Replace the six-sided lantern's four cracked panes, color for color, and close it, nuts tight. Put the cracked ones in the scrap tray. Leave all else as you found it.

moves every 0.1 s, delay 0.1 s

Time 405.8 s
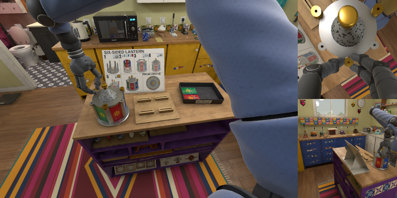C543 R425594374511599495437503422012t500481676i515516677m485516677e521479360

R500499498505547498500e501515509
R500500498505546498500
R500499498505543497500t500507498i500496499m500494499
R499499498504541498500e498506503
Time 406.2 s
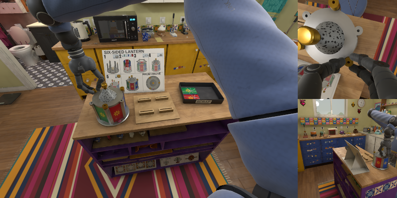C543 R426594373511599495402510482008t500484675i515515677m485515677e522485364

R499499497504541498500t500504499i500498499e499498499
R499499497505540498500t500503499i500500501m500498500e498494496
R498499497505540498500t500501500i500501501m500499500e499501500
R498499497505543498500t500501500i500501501m500500501
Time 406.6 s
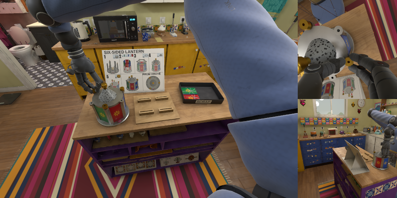C543 R426594373511599495411512544008t500484676i515515677m485514678e523484363

R498500498504544498500t500501500i500501500e501514508
R498500498503530499500t500501500
Ri500501500m500499499
R499500498500502500500t500501500i500502501
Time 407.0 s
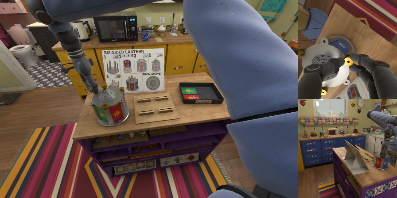C543 R425594373511599495438511578012t500482677i515516677m485516679e523487365

R499500498500500500500
Rm500498499
Rt500501500m500499500e498498498
R499498499500498500500t500500499i500500499m500501500e497491494
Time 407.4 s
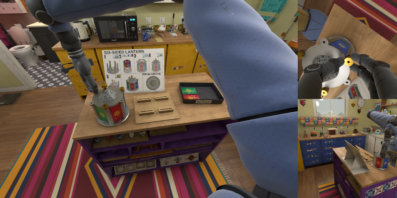C543 R425594373510599495439511578013t500481677i515517678m485517679e523487365

R499496499499486500500t500498499i500501499m500502500e496483489
R500495499497471501500t500497500i500503500m500503500e496481488
R500494499496462502500t500496500i500504500m500504500e497484490
R500493500495458502500t500494500i500506500m500507499e497485490
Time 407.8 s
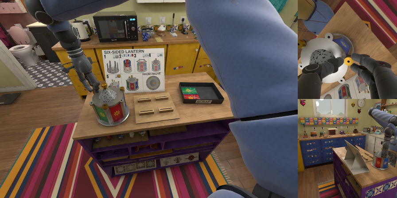C543 R425592373511599495414512549020t500478677i515520678m485520679e522478360

R500492500495456502500t500496500i500504500m500507499e495485489
R499494500495454502500m500504500e495485488
R499497500495453502500m500501500e493486488
R499498500495454502500m500499500
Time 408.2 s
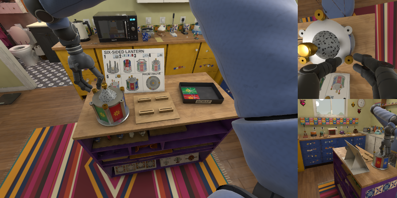C543 R426590373512599494402510481028t500474677i515524678m485526678e520471354

R499498500496457502500
R499499500496460502500
R499499499496458502500m500499500
R498499499495454502500
